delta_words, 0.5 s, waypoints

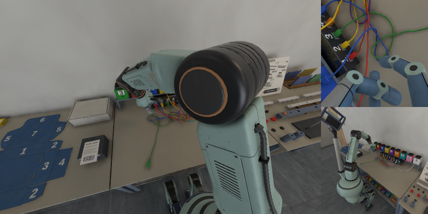R -53 483 421, 30 93 22, -74 37 -56, 26, tips 0 28 102, 15 9 146, -15 9 146. Base. Camera 644, 0 75 66, 100 0 0

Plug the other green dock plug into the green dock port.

R right 1 down 11 near 69 cw 48 tipright 1 close 1t500500500i501500499m499500500
